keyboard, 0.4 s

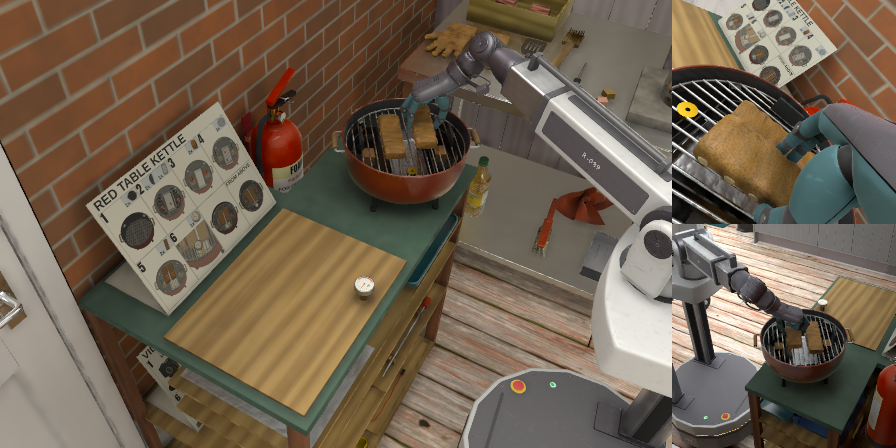R 220 894 1230, -10 99 0, -99 -10 -6, 51, tips 15 13 122, 24 79 123, 6 78 123, -8 29 64, -17 31 56. Base. Camera 1981, 1 71 70, 100 -1 0

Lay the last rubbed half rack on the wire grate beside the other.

> a2 f9 s1 q1 j1 x15
